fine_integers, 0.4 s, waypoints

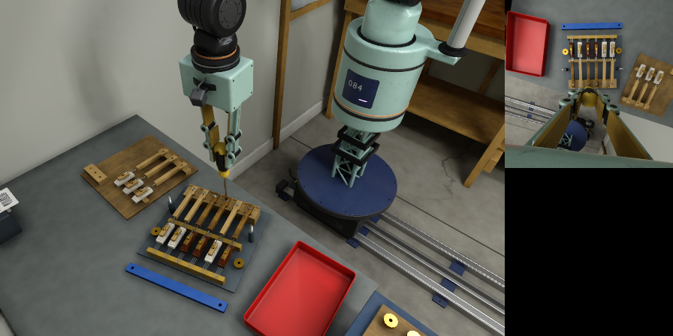R 807 -18 225, 0 0 -100, 18 -98 0, 31. Base. Camera 1207 422 785, -53 -46 -72, -66 75 1
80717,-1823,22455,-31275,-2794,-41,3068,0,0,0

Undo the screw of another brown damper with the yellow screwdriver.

80756,-1739,22158,-28690,-12830,-10,2171,3,18,-2
